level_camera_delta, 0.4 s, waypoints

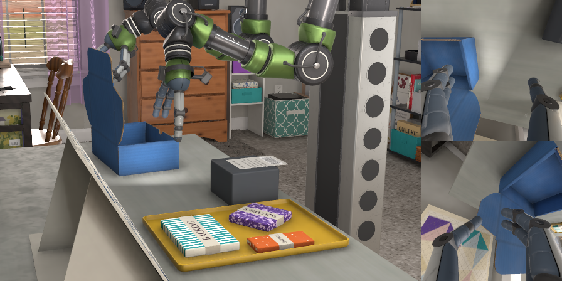R -293 247 1760, -38 79 -48, 90 20 -40, 33, tips 0 -26 145, 12 25 146, -12 24 146. L -94 315 1457, -17 98 12, 33 17 -93, 126, tips 0 75 146, 12 -74 147, -12 -74 147. Base. Camera 454, 0 24 97, 100 -1 0

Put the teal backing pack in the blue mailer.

R449480495503477522501t500500500i500500500m500500500 L530514362498495486500t500500500i500500500m500500500 B500500500
